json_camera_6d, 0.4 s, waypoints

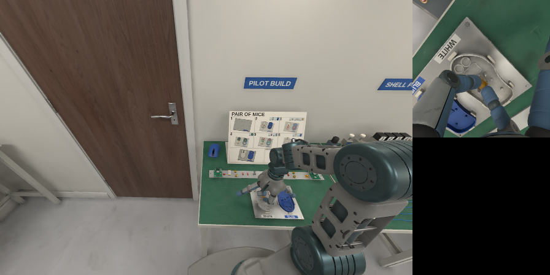R 270 268 717, 0 76 64, 3 -64 76, 6, tips 0 -12 157, 122 0 140, 0 13 158, -122 0 140. Base. Camera 708, 0 -76 -64
{"arm": {"position": [0.270, 0.268, 0.717], "rotation": [-0.999, -0.020, 0.026, 0.033, -0.644, 0.764], "gripper": 0.006, "thumb": [0.000, -0.012, 0.157], "index": [0.122, 0.000, 0.140], "middle": [0.000, 0.013, 0.158], "ring": [-0.122, 0.000, 0.140]}, "base": [0.000, 0.000, 0.000]}

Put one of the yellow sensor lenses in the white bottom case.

{"arm": {"position": [0.270, 0.268, 0.719], "rotation": [-1.000, -0.015, 0.019, 0.024, -0.645, 0.764], "gripper": 0.004, "thumb": [0.000, -0.011, 0.157], "index": [0.122, 0.000, 0.140], "middle": [0.000, 0.011, 0.157], "ring": [-0.122, 0.000, 0.140]}, "base": [0.000, 0.000, 0.000]}
